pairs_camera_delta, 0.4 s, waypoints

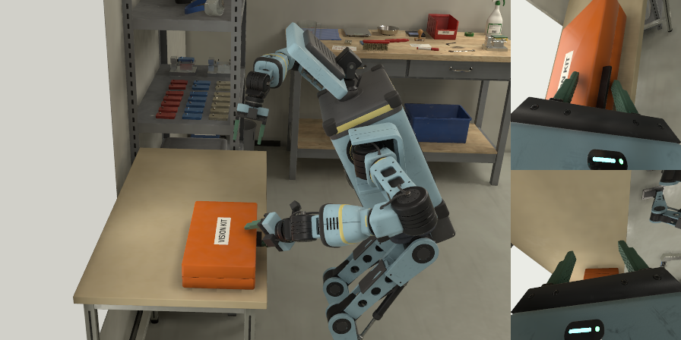R -29 -112 2386, -19 98 11, 98 18 7, 78. L 2 193 1964, -63 16 76, 58 74 33, 61. Base. Camera 1052, 3 -91 -41

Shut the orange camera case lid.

R: position x=-1 y=+0 z=+0 | L: position x=+3 y=-2 z=-5 rotation rx=-0.3 ry=+0.1 rz=-1.3 grip=+13 | base forward=+0 left=+0 turn_left=+0.0
